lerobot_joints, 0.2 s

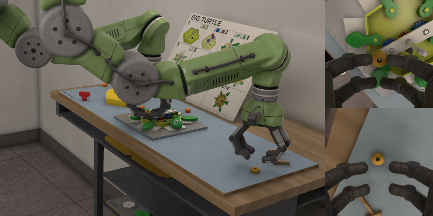R joints 21 2 39 64 130 134 -10, 500 -362 36, 0 0 -100, -49 87 0, 27, tips 18 -21 130, 18 21 131, -18 22 131, -18 -21 131. L joints -32 -11 46 73 126 139 -54, 421 -11 41, 0 1 -100, 84 -54 0, 16, tips 18 16 130, 18 -16 130, -18 -10 128, -18 9 128. Torso joints 724. Base. Camera -344 -1142 522, 55 77 -31, 82 -57 5
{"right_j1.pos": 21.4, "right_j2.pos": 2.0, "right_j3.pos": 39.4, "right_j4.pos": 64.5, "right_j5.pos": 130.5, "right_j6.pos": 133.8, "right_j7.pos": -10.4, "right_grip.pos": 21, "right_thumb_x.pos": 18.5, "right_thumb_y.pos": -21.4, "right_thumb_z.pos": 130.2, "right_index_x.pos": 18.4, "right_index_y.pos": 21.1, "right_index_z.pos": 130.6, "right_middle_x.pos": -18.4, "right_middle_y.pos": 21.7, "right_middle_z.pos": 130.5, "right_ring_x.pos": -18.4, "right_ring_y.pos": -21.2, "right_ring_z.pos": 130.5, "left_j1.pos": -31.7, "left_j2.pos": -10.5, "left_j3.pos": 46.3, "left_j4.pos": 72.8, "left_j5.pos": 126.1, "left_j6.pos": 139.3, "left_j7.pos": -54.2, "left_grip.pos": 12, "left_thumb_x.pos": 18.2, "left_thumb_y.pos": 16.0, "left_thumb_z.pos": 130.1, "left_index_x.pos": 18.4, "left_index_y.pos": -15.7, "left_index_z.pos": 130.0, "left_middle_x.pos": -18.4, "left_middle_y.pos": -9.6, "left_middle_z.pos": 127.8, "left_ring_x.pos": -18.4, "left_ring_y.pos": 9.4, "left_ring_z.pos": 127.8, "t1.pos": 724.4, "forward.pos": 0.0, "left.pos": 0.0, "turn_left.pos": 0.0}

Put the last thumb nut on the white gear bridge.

{"right_j1.pos": 21.4, "right_j2.pos": 2.0, "right_j3.pos": 39.4, "right_j4.pos": 64.5, "right_j5.pos": 130.5, "right_j6.pos": 133.8, "right_j7.pos": -10.4, "right_grip.pos": 21, "right_thumb_x.pos": 18.5, "right_thumb_y.pos": -21.4, "right_thumb_z.pos": 130.2, "right_index_x.pos": 18.4, "right_index_y.pos": 20.9, "right_index_z.pos": 130.5, "right_middle_x.pos": -18.4, "right_middle_y.pos": 21.7, "right_middle_z.pos": 130.4, "right_ring_x.pos": -18.4, "right_ring_y.pos": -20.6, "right_ring_z.pos": 130.4, "left_j1.pos": -31.5, "left_j2.pos": -14.8, "left_j3.pos": 51.8, "left_j4.pos": 70.6, "left_j5.pos": 127.7, "left_j6.pos": 137.2, "left_j7.pos": -81.4, "left_grip.pos": 0, "left_thumb_x.pos": 18.2, "left_thumb_y.pos": 7.0, "left_thumb_z.pos": 126.0, "left_index_x.pos": 18.4, "left_index_y.pos": -2.7, "left_index_z.pos": 124.0, "left_middle_x.pos": -18.4, "left_middle_y.pos": -1.6, "left_middle_z.pos": 123.8, "left_ring_x.pos": -18.4, "left_ring_y.pos": 1.4, "left_ring_z.pos": 123.8, "t1.pos": 724.4, "forward.pos": 0.1, "left.pos": -0.1, "turn_left.pos": 0.0}
